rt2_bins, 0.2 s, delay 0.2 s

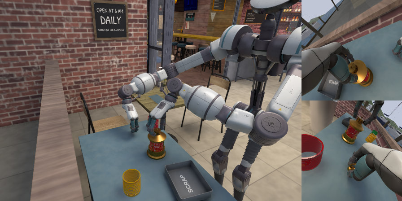R 701 -352 44, 1 1 -100, 21 98 2, 18, tips 22 38 153, 34 75 154, 9 76 154. L 672 -114 161, 0 0 -100, -97 -24 0, 53, tips 22 -20 153, 34 -94 154, 9 -94 154. Camera 1137 555 694, -49 -77 -41, -85 53 2

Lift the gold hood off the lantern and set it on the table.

0 128 128 128 128 128 128 249 128 128 128 128 128 128 128 128 128 128 128 128 128 128 128 171 128 126 128 128 131 128 128 131 128
